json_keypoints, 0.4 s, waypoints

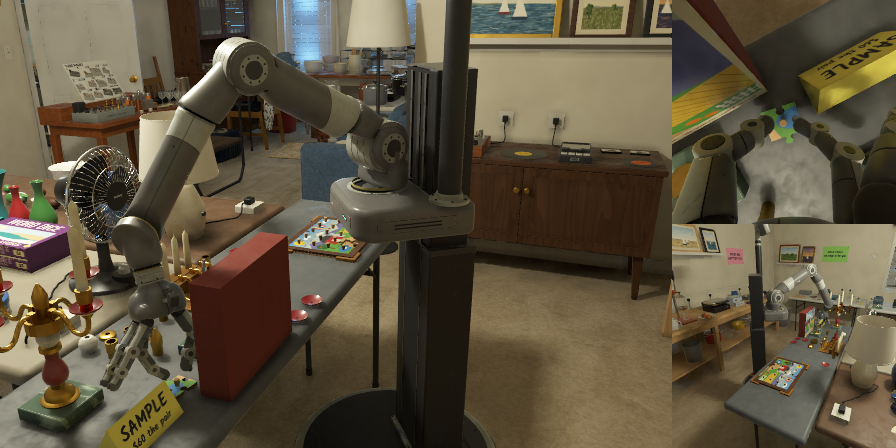R 569 251 55, -15 34 -93, 92 40 0, 24, tips 0 -25 176, 30 125 157, 0 22 178, -30 125 157. Base. Camera 480 1321 722, -22 -92 -34, -97 24 -2
{"arm": {"points": [587.0, 209.7, 166.5, 548.6, 241.7, 55.2, 588.6, 259.4, 55.1], "thumb": [0.0, -24.6, 175.7], "index": [30.3, 124.9, 156.9], "middle": [0.0, 22.4, 178.0], "ring": [-30.3, 124.9, 156.6]}, "base": [0.0, 0.0, 0.000]}

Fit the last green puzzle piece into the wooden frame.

{"arm": {"points": [587.4, 208.6, 148.3, 552.3, 242.0, 37.1, 585.6, 256.7, 36.9], "thumb": [0.0, -22.2, 174.8], "index": [30.3, 123.3, 158.4], "middle": [0.0, 18.4, 176.5], "ring": [-30.3, 122.8, 158.7]}, "base": [0.3, 0.0, -0.001]}
